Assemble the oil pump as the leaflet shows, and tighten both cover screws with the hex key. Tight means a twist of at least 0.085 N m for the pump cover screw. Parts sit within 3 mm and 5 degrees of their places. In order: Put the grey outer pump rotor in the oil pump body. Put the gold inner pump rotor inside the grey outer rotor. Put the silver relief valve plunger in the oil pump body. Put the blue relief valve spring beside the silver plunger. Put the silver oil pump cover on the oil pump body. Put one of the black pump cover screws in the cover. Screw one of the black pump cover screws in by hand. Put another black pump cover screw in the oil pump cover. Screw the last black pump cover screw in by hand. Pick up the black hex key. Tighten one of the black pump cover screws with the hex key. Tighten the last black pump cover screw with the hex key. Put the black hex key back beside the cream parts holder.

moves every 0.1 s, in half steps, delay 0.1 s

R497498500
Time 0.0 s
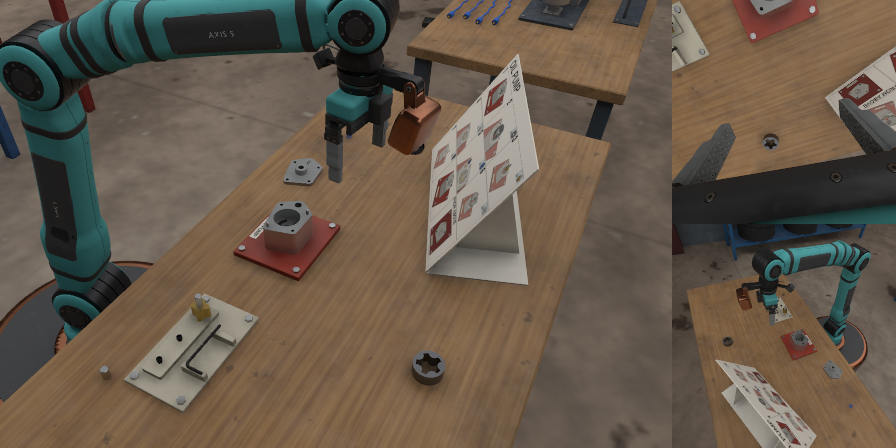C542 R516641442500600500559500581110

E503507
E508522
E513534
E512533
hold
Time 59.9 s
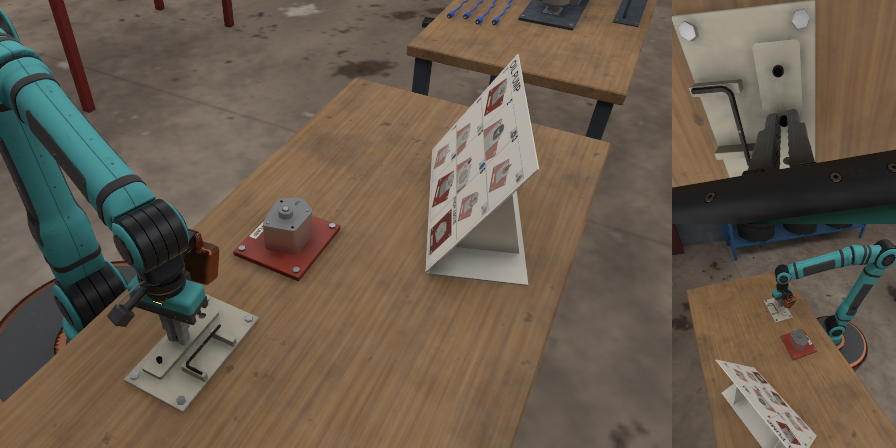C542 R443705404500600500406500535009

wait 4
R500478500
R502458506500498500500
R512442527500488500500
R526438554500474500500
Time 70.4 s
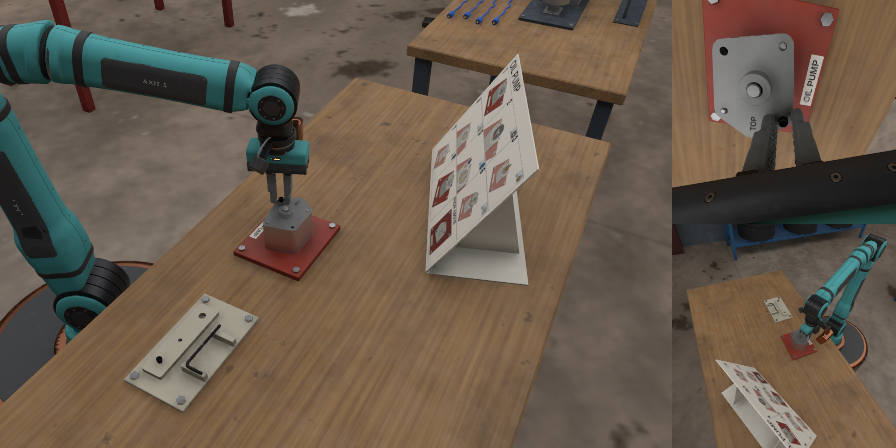C542 R481691478500600500400500499017

R500498500502346500500
R498498499502346501500
R498498499502346501500
R497498500500370500500
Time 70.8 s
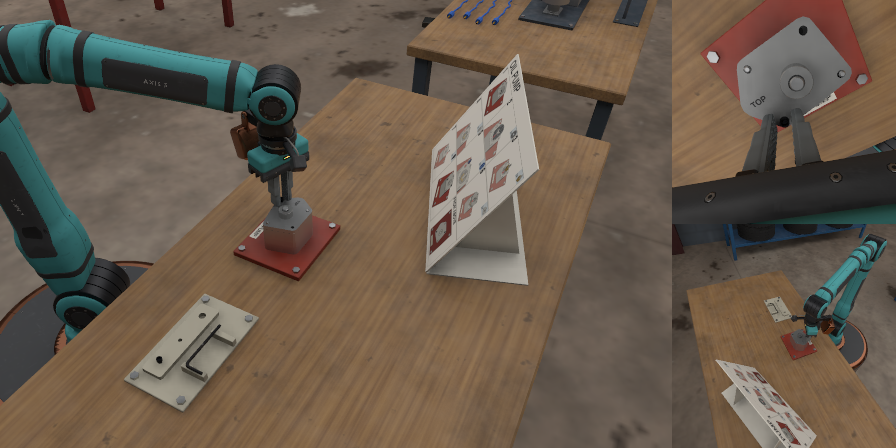C542 R481691478499600500426500432017

R498498501500414500500
hold
hold
hold
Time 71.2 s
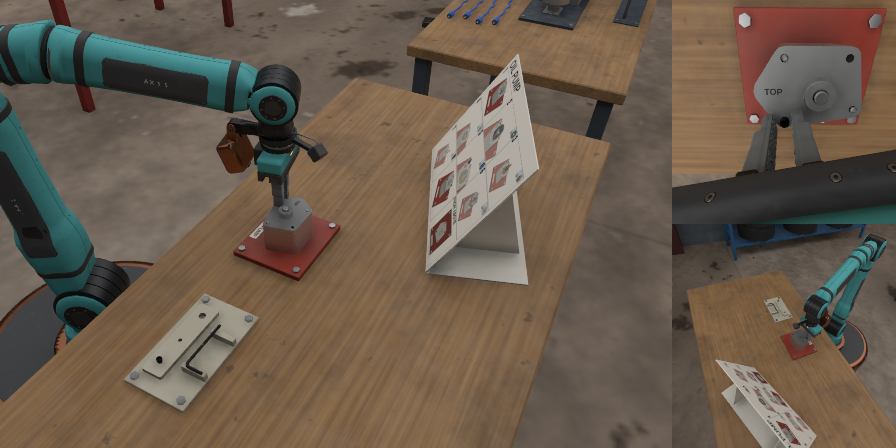C542 R481691478499600500476500403017

hold
R498498500500500500483
hold
hold
hold
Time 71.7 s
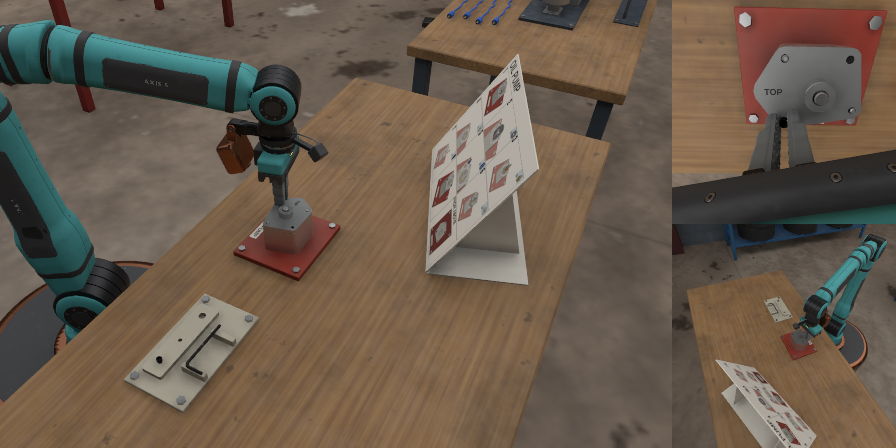C542 R481691478499600500476500403009

R498498500500508500500
R498498500500546500500
R498498500500592500500
R498498501498630501500
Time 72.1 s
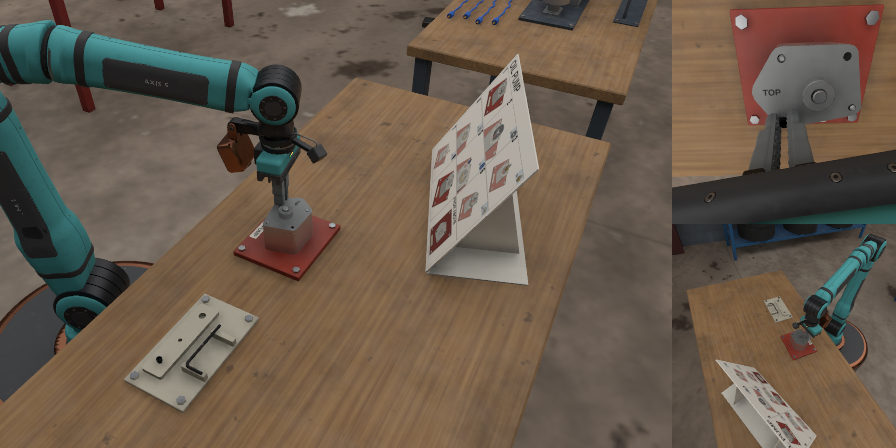C542 R481691478499600500466500406009

R498498501497648499500
R498498501497652499500
R497496503499654499500
R498496503500654500500
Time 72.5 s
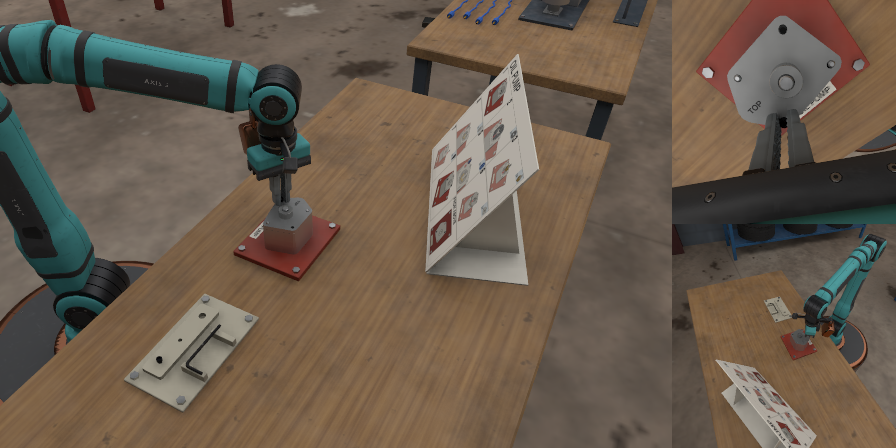C542 R481691478499600499410499457009

R499496502500654500500
R498496502500654498500
R498496502498654498500
R499496502498654499500
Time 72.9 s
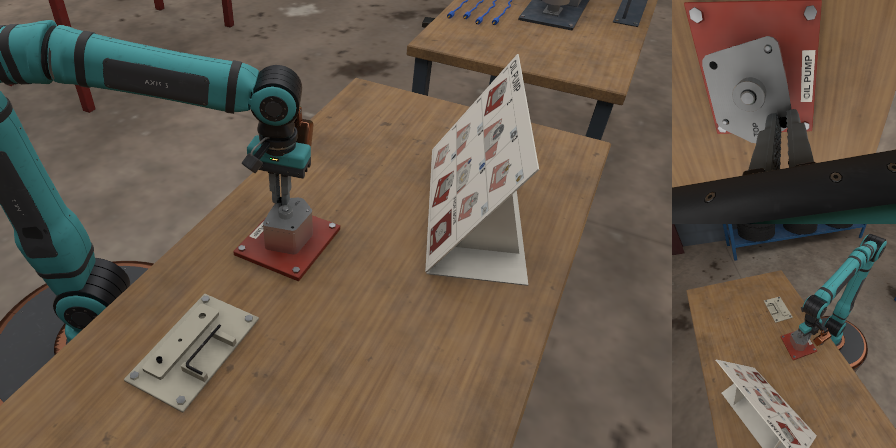C542 R481691478498600500407498537009

R499496503497654499500
R498496501499654498500
R499496502498654499500
R499496502498656499500
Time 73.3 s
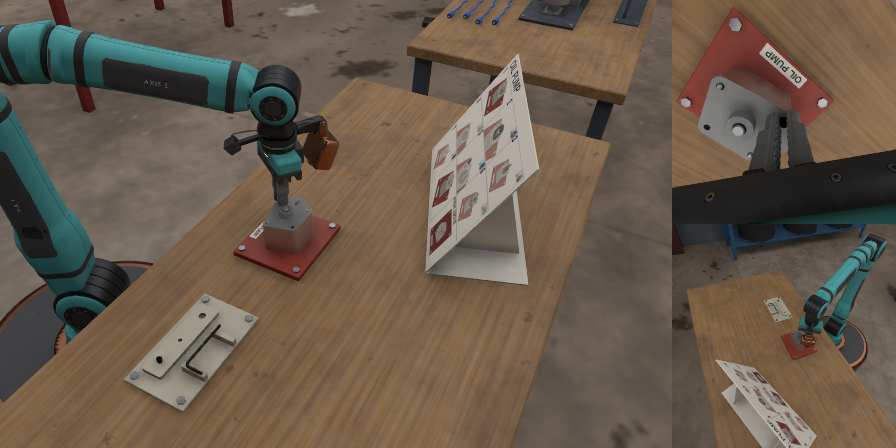C542 R481691478499600500465499594009

R500496502498656500500
R500496502498654500500
R500496502498654500500
R498496501498654501500
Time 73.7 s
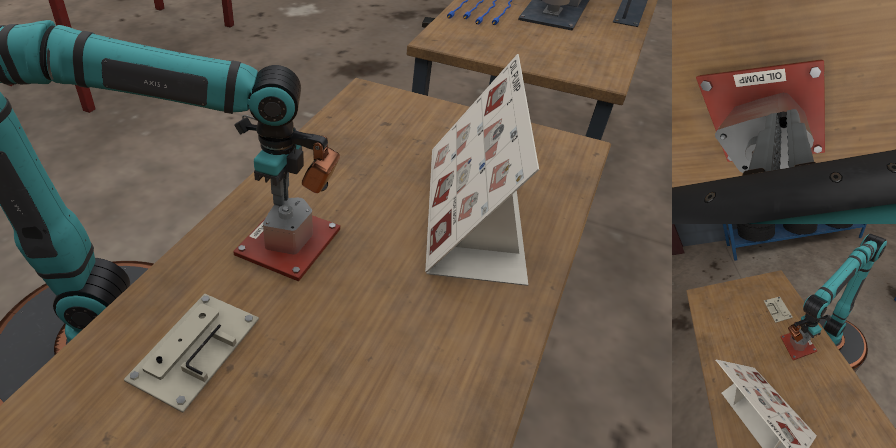C542 R481691478499600500547500588009

R498496501497654499500
R499496501497654500500
R499496502497654501500
R499496502497654501500
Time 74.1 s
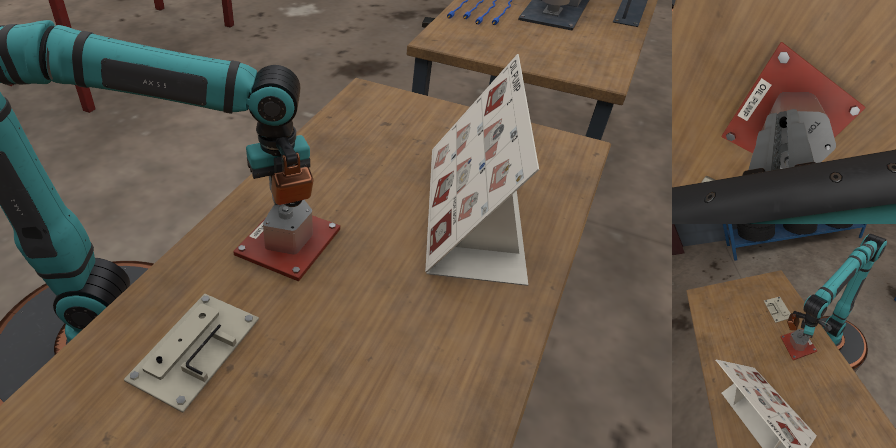C542 R481691478500600500597500525009

R498496500498654500500
R498496500498654500500
R498496501500656500500
R498496501500656500500
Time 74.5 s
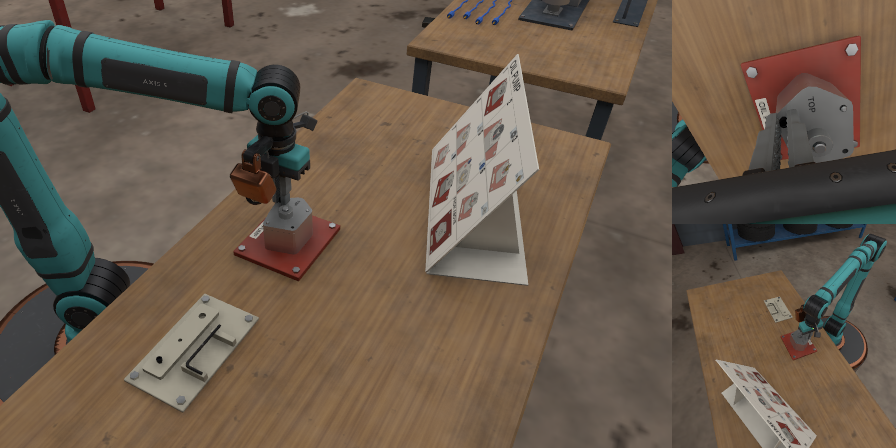C542 R481691478500600499589500454009

R498496501500648500500
R499496502500608500500
R497496501500562500500
hold
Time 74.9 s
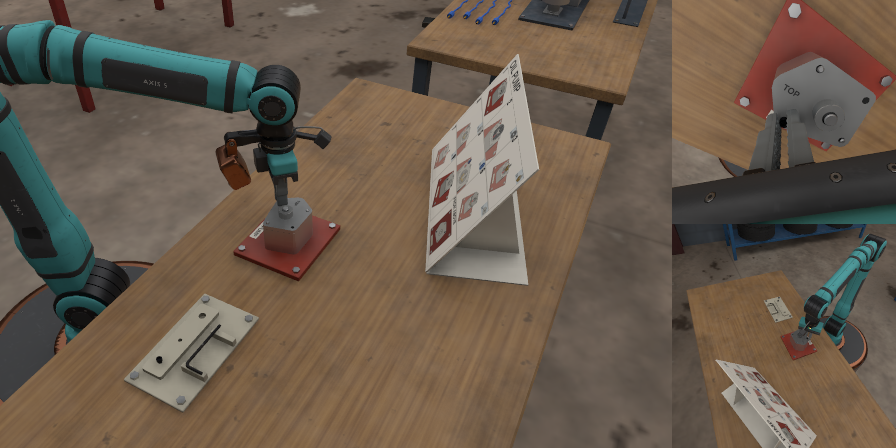C542 R481691478500600500525500403009

hold
hold
hold
R498496502500500500510
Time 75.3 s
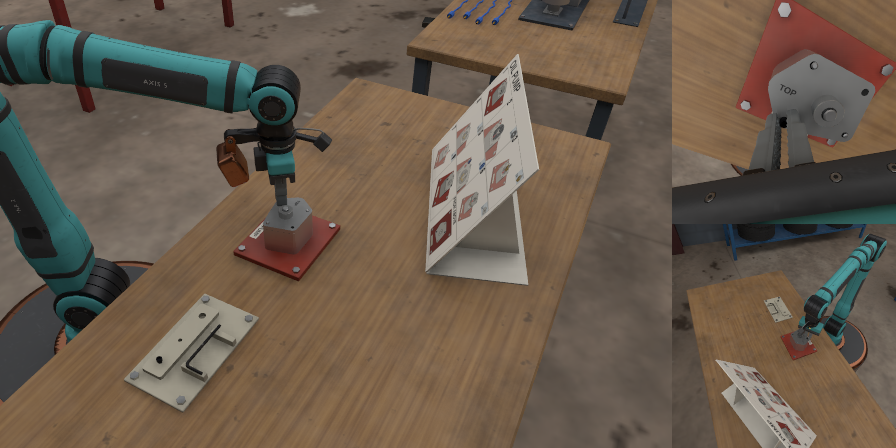C542 R481691478500600500519500402009

R498496502500500500508
hold
hold
R498498500500476500500
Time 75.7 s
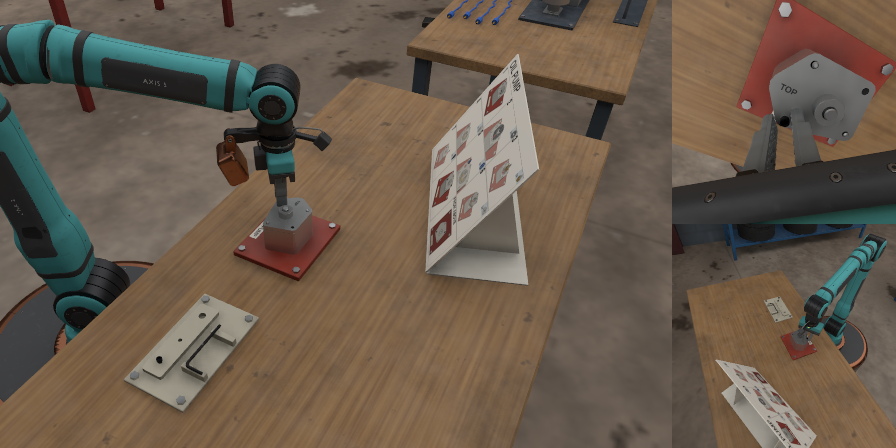C542 R481691478500600500519500402017

R498498500502430500500
R498498500502388500500
R498498499502360501500
R497498501501350498500
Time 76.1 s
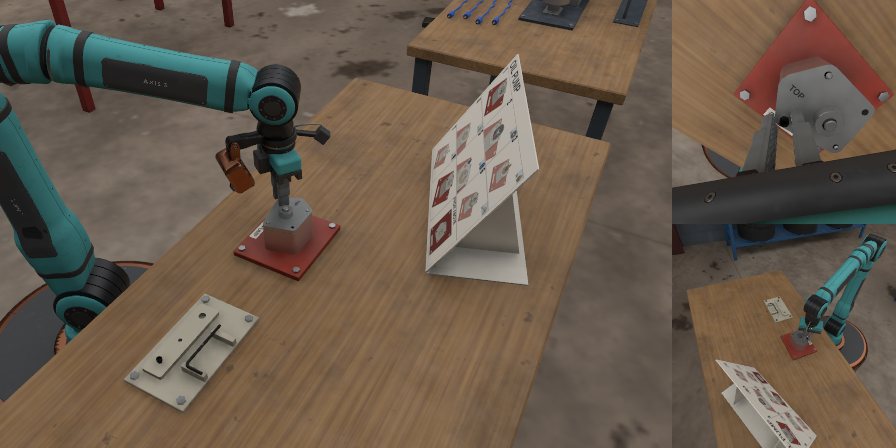C542 R481691478499600500553501415017

R499498502501346498500
R498498501502346499500
R498498501502346499500
R498498501502346499500
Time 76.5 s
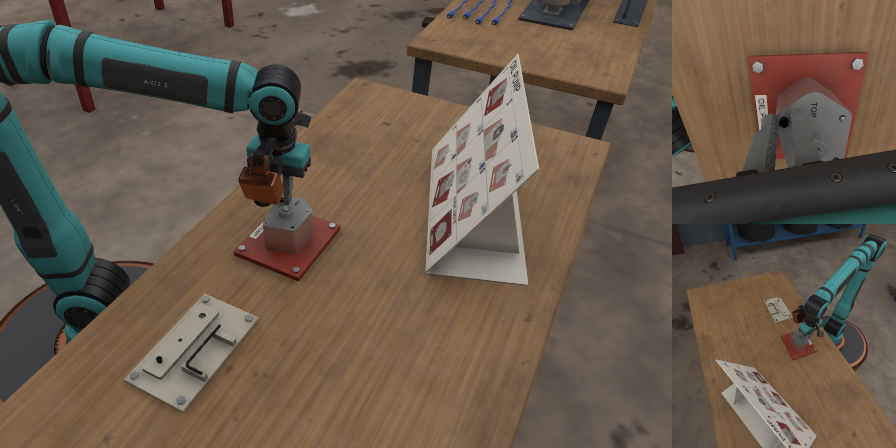C542 R481691478499600500598501481017

R498498500502346498500
R498498500500346498500
R498498499501346498500
R497496501501344498500
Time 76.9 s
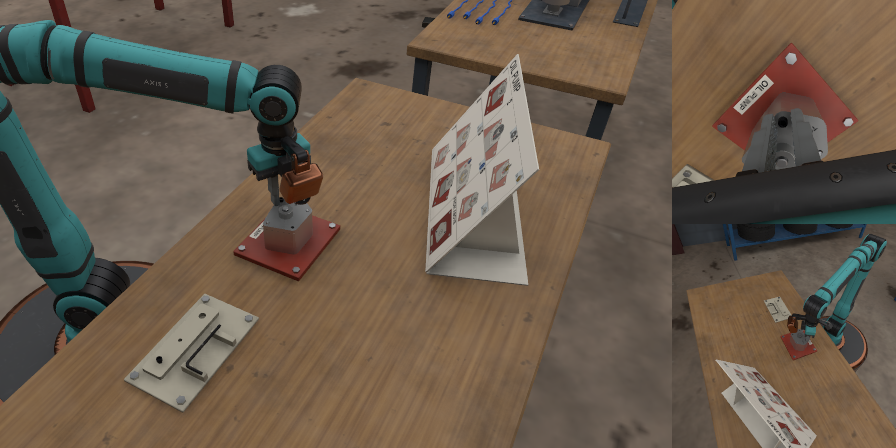C542 R481691478499600500580501560017

R497496500501344499500
R497498500502346499500
R497498499502346499500
R498498500502346500500
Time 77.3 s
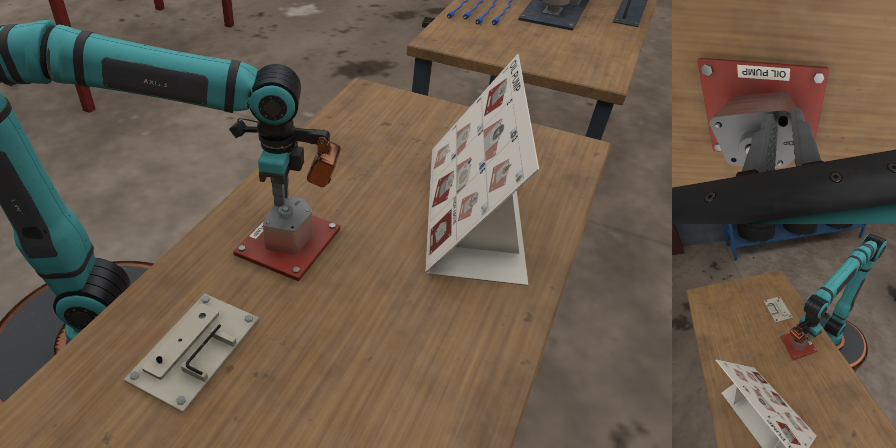C542 R481691478499600500509500600017

R498498500502346500500
R498498502502346500500
R497498501503346499500
R497498500503346500500
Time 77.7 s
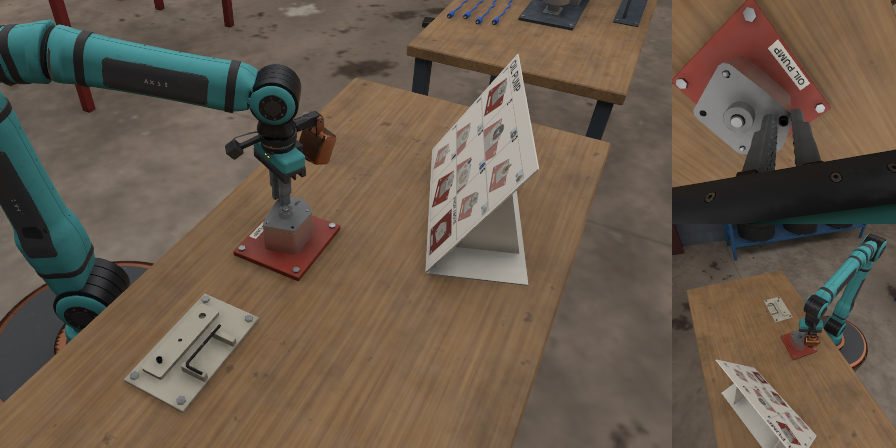C542 R481691478499600500432499573017

R497498500503346500500
R497498499502346499500
R498498501500346500500
R498498500500346500500
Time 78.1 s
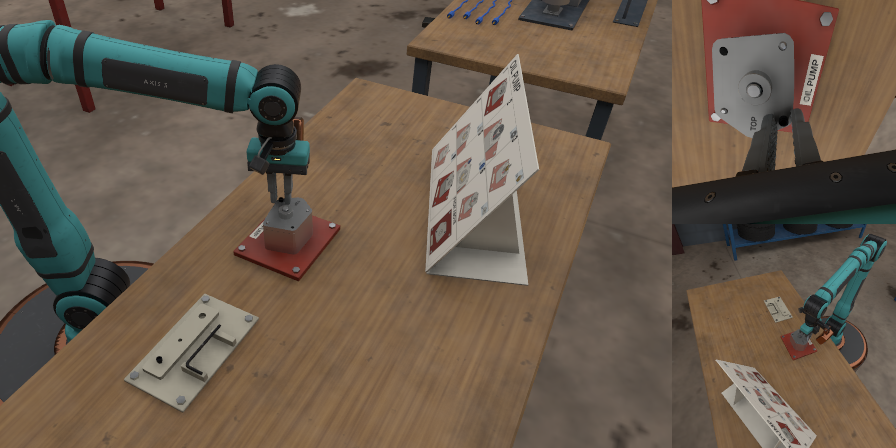C542 R481691478499600500400499499017

R498498500500346500500
R498498499502346501500
R498498499502346501500
R499498501503370500500
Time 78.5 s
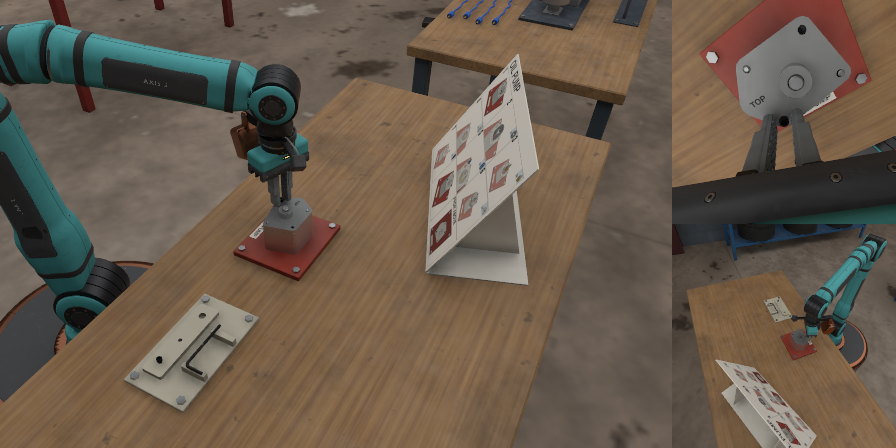C542 R481691478499600500433499425017

R498498501500414500500
hold
hold
hold
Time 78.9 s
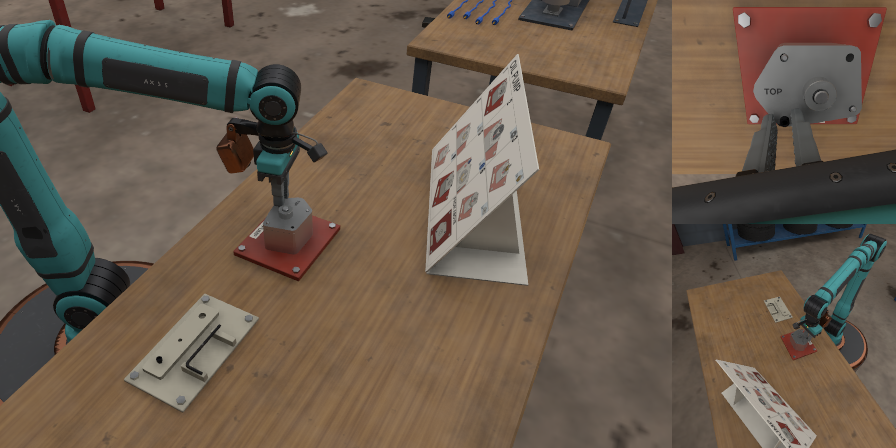C542 R481691478499600500475500403017

hold
R498498500500500500483
hold
hold
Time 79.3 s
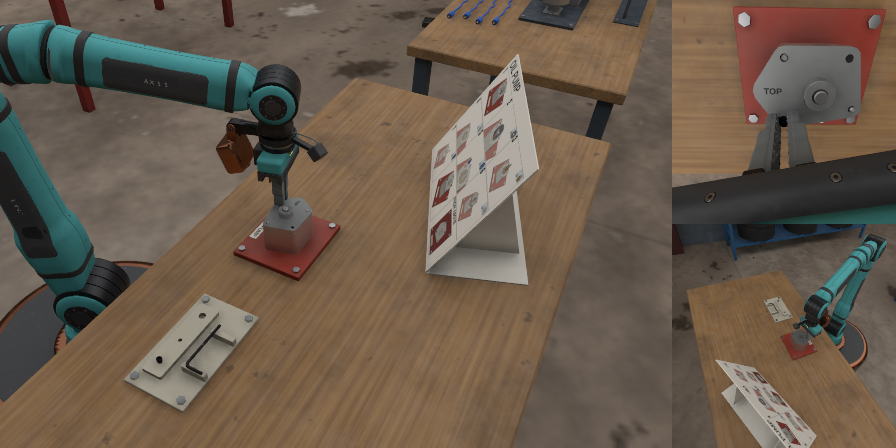C542 R481691478499600500476499403009

hold
R498498500500508500500
R498498500500546500500
R498498500500592500500
R498498501500630500500
R498498501499646498500
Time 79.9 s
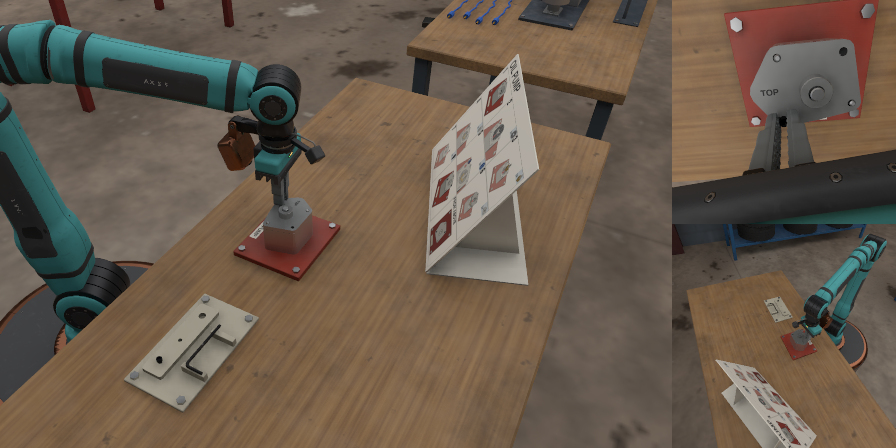C542 R481691478499600500459499409009

R498498501499652498500
R499498501499654499500
R499498502500654500500
R499498502500654500500
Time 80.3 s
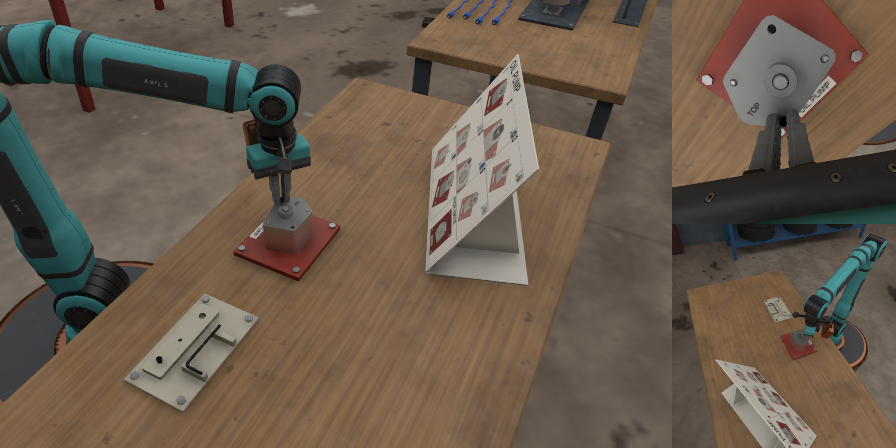C542 R481691478499600500406499466009

R498496502498654500500
R498496500498654500500
R498496501498654501500
R498496501499654498500
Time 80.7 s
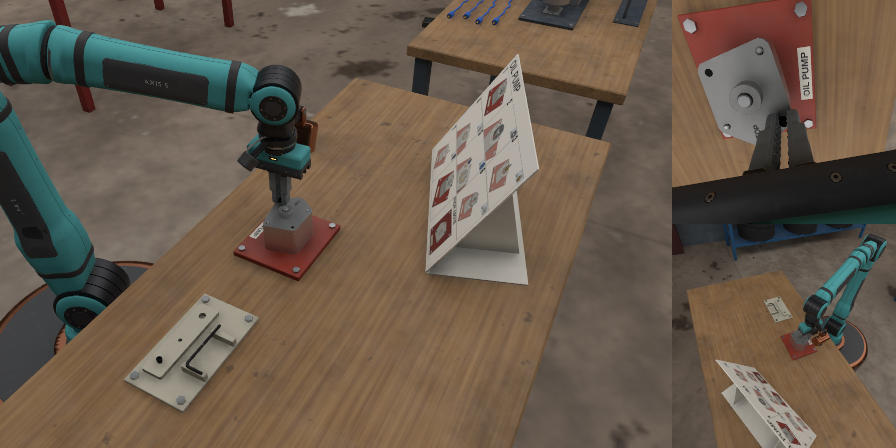C542 R481691478499600500412499547009

R498496501499654498500
R499496502498654499500
R499496502497654501500
R498496501498654501500
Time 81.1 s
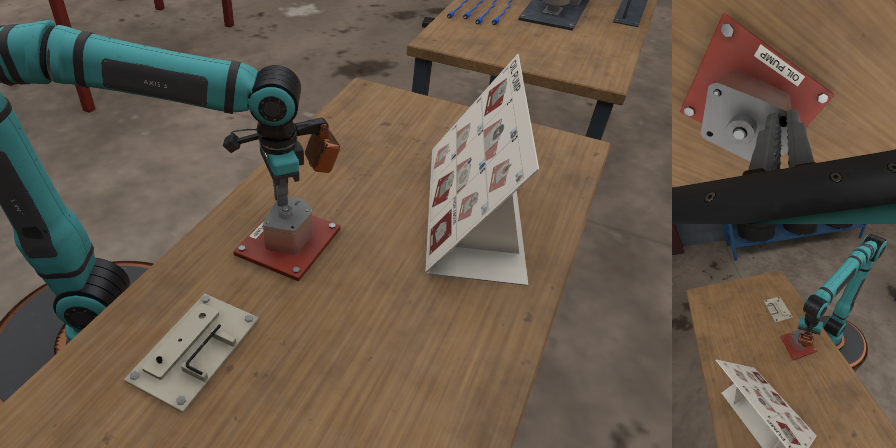C542 R481691478499600501476499597009

R498496502498654500500
R498496500498654500500
R498496501498654501500
R498496501498654501500
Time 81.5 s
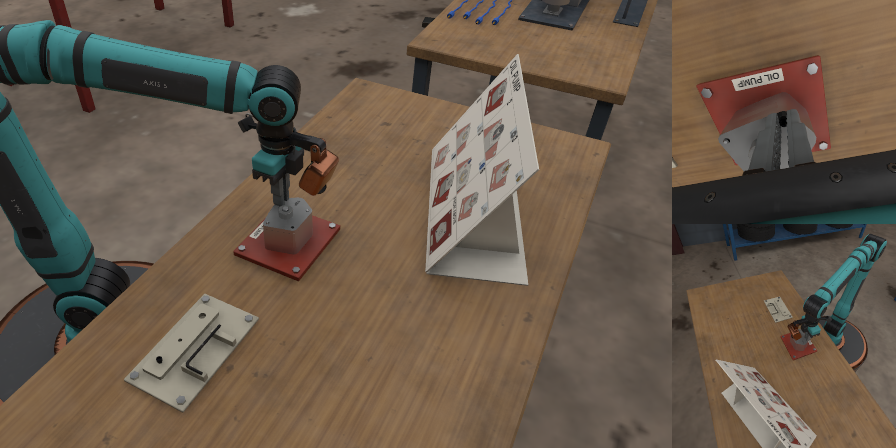C542 R481691478500600500556500583009

R499496501499654501500
R499496502497654501500
R499496502497654501500
R498496502498654502500
